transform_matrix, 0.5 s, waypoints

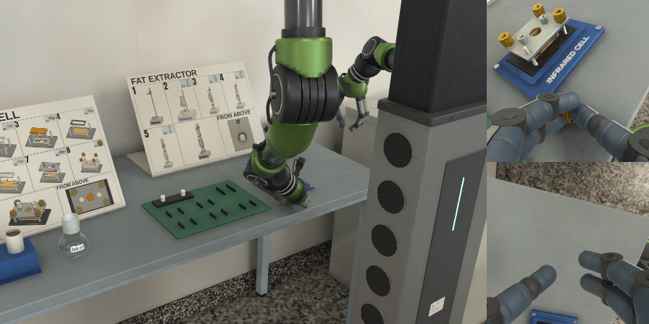R 388 -289 142, 0 0 -100, -95 -32 0, 20, tips 0 -19 146, 12 18 146, -12 18 146. L 285 15 22, 60 -51 -62, -78 -54 -31, 0, tips 0 11 144, 12 2 145, -12 -9 148. Base. Camera -678 854 681, 75 -53 -40, -57 -82 2
right matrix: 0.320 -0.947 -0.002 0.388 -0.947 -0.320 -0.004 -0.289 0.003 0.003 -1.000 0.142; gripper: 0.020; thumb: 0.000 -0.019 0.146; index: 0.012 0.018 0.146; middle: -0.012 0.018 0.146
left matrix: 0.171 -0.784 0.596 0.285 -0.670 -0.537 -0.514 0.015 0.723 -0.311 -0.617 0.022; gripper: 0.000; thumb: 0.000 0.011 0.144; index: 0.012 0.002 0.145; middle: -0.012 -0.009 0.148
base: 0.000 0.000 0.000

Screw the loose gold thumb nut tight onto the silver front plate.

right matrix: 0.320 -0.947 -0.002 0.388 -0.947 -0.320 -0.005 -0.289 0.004 0.004 -1.000 0.142; thumb: 0.000 -0.019 0.145; index: 0.012 0.019 0.147
left matrix: 0.170 -0.785 0.596 0.285 -0.670 -0.535 -0.514 0.015 0.722 -0.312 -0.617 0.022; gripper: 0.001; thumb: 0.000 0.013 0.145; index: 0.012 -0.001 0.145; middle: -0.012 -0.012 0.148
